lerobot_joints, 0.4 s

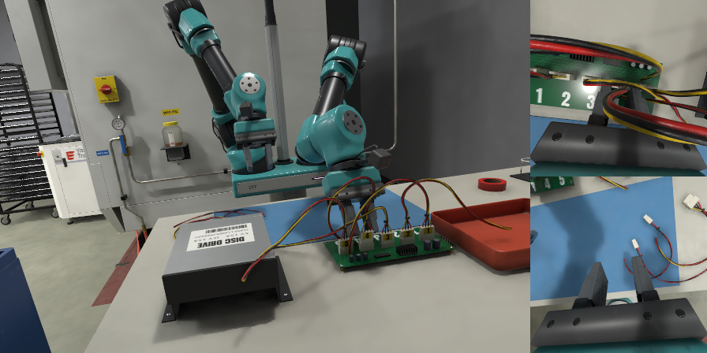R joints -9 28 125 -98 21 96, 632 -159 982, 51 1 -86, 2 -100 0, 36. L joints -19 65 70 -57 32 61, 858 -9 893, 52 0 -86, 1 -100 0, 22. Camera 1351 -213 1142, -96 8 -26, 11 99 -11
{"right_j1.pos": -9.0, "right_j2.pos": 28.5, "right_j3.pos": 125.0, "right_j4.pos": -98.1, "right_j5.pos": 21.5, "right_j6.pos": 95.6, "right_grip.pos": 39, "left_j1.pos": -19.5, "left_j2.pos": 65.0, "left_j3.pos": 70.5, "left_j4.pos": -57.5, "left_j5.pos": 32.5, "left_j6.pos": 61.0, "left_grip.pos": 24}

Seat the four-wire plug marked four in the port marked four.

{"right_j1.pos": -9.0, "right_j2.pos": 28.5, "right_j3.pos": 125.0, "right_j4.pos": -98.0, "right_j5.pos": 21.5, "right_j6.pos": 95.5, "right_grip.pos": 39, "left_j1.pos": -19.1, "left_j2.pos": 65.7, "left_j3.pos": 70.7, "left_j4.pos": -58.6, "left_j5.pos": 31.7, "left_j6.pos": 62.1, "left_grip.pos": 0}
